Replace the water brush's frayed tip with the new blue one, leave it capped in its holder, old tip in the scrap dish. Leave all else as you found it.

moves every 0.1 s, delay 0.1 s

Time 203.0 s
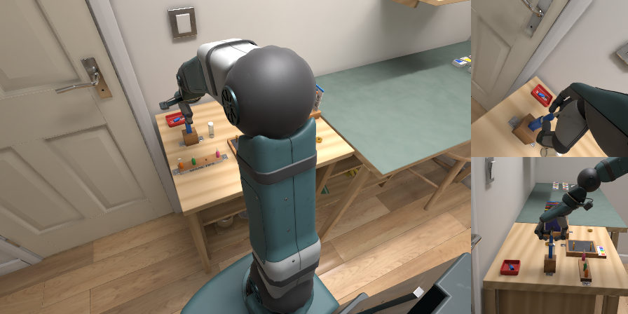C548 R459620400500600500457500590009t518530607i518564608m506543574e509532302

Rt500502500i501495500
Ri501495500
Rt500498500i500499500
Rt500501498i500499498m500500499
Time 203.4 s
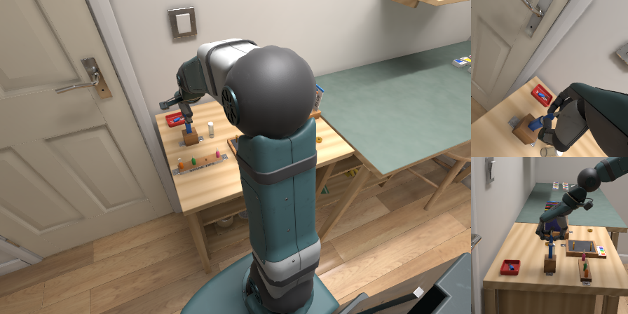C548 R459620400500600500457500591002t518534607i519558608m506543574e509532302

Rt501505497i501496497m500500497
Rt501508496i501493496
Ri501494497m500500497
Rt500508497i501492497m500500497
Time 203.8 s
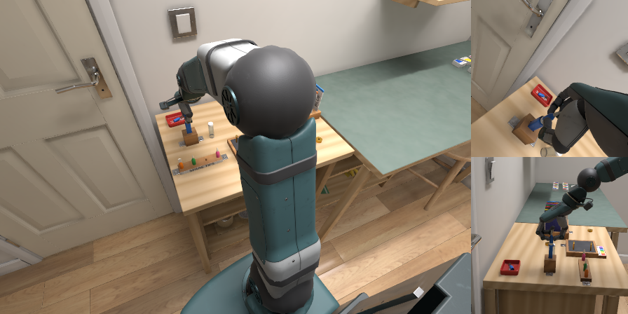C548 R459620400500600500457500591002t518534606i519558607m506543572e509532302

Rt500505498i501495498m500500497
Rt500503499i500497499m500500497
Rm500500497
Rm500500497
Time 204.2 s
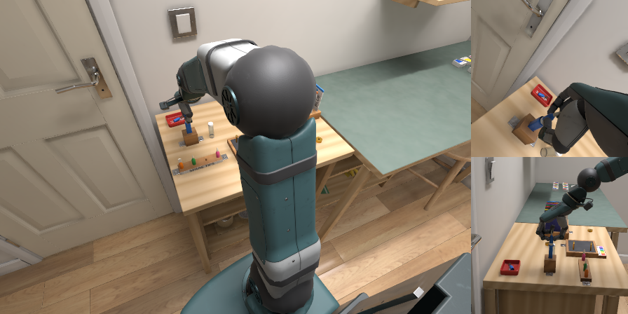C548 R459620400500600500457500591002t518534606i518558608m507544569e509532302

Rm500500497
hold
hold
Rm500501499
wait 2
